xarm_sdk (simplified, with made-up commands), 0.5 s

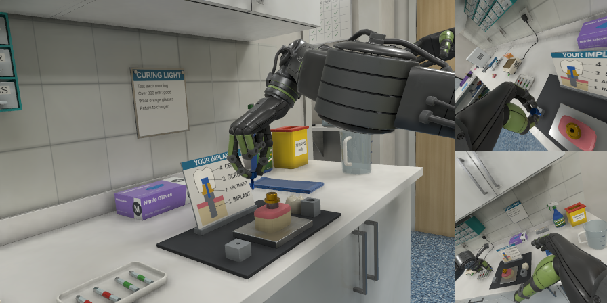R 479 -144 357, 9 89 -45, 99 -11 -2, 96, tips 15 -12 123, 21 106 124, 4 106 125, -13 107 122, -28 104 102. L 578 314 157, -1 0 -100, -39 -92 1, 11, tips 15 -34 124, 24 -61 125, 6 -59 125, -10 -42 57, -22 -41 51. Camera 77 753 292, 79 -60 -14, -61 -79 -7
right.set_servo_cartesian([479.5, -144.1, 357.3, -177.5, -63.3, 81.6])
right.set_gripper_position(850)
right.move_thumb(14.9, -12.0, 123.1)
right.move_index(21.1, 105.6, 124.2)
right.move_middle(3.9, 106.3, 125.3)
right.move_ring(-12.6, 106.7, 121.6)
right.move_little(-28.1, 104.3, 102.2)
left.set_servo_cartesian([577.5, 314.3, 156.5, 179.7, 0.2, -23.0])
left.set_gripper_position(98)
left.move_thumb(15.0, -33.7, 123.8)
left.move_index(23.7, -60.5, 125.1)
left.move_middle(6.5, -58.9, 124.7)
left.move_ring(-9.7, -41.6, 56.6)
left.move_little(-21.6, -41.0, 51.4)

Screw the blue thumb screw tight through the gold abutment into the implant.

right.set_servo_cartesian([479.2, -146.1, 357.3, -177.6, -63.3, 81.8])
left.set_servo_cartesian([598.6, 244.5, 153.2, 180.1, 0.4, -9.2])
left.set_gripper_position(0)
left.move_thumb(16.1, -42.3, 120.9)
left.move_index(22.7, -55.3, 123.4)
left.move_middle(6.0, -55.8, 123.0)
left.move_ring(-10.7, -42.8, 55.5)
left.move_little(-21.2, -41.0, 51.4)
